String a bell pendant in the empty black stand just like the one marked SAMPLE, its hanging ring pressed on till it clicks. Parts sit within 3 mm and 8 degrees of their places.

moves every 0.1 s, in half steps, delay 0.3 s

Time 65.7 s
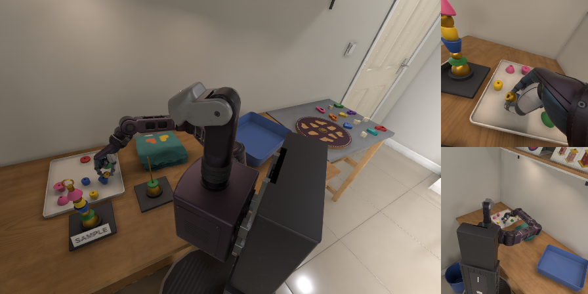C540 R402647377509588454403496474011t513523604i513554605m506538553r491536548l482535543e481618430

R449506514481546494500
R447508508481546494500
R446510504482546495500
R446512499482548495500
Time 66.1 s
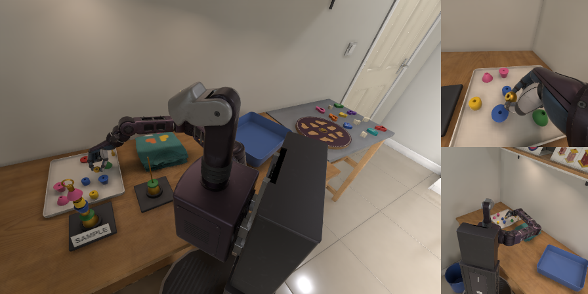C540 R391648382494580441400499509011t513523604i513554605m506538553r491536548l482535543e480620429

R448514495481548494500
R449516494482546495500
R451516493483540497500
R451518493488532496500e463512465
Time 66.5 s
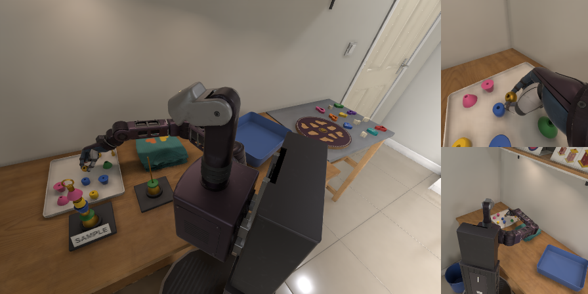C540 R379650383476572435409507542011t513523604i513554605m506538553r491536548l482535543e475622425

R451520493490524497500e462506463
R464522494
R482522495500504500500
R493514497
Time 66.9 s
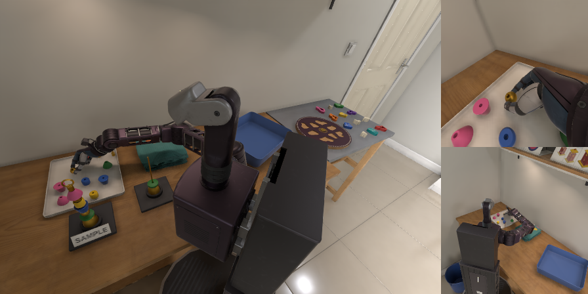C540 R367653382461565435424516563011t513523604i513554605m506538553r491536548l482535543e468626419

hold
hold
hold
R502502496
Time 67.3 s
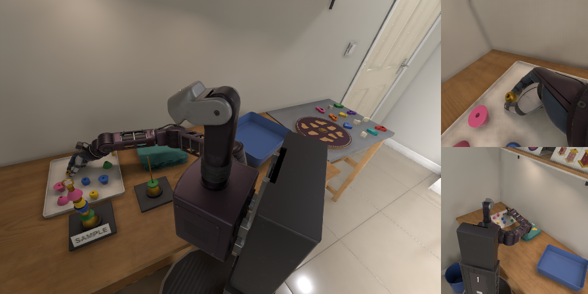C540 R363657382458564436426517565011t513523604i513554605m506538553r491536548l482535543e464627415

R502506496
R502508496
R502508496
R500506497
R500502497
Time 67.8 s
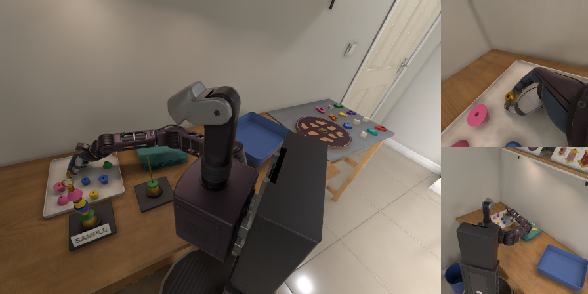C540 R363658382458565436426517565011t513523604i513554605m506538553r491536548l482535543e464628414

hold
hold
hold
Rt500504499i501496499
